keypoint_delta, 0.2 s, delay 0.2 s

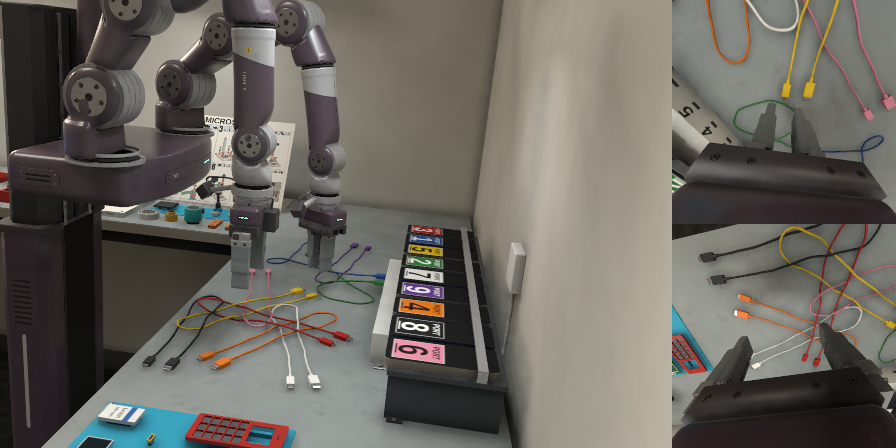R -121 388 1071, 0 100 0, 14 0 99, 94. L 0 448 1316, 1 100 0, -71 1 71, 25. Base. Camera 523, 2 26 96, 100 -8 0

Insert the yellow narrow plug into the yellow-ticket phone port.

R500500500500500500500500500 L495510494499499501499500501 B500500500
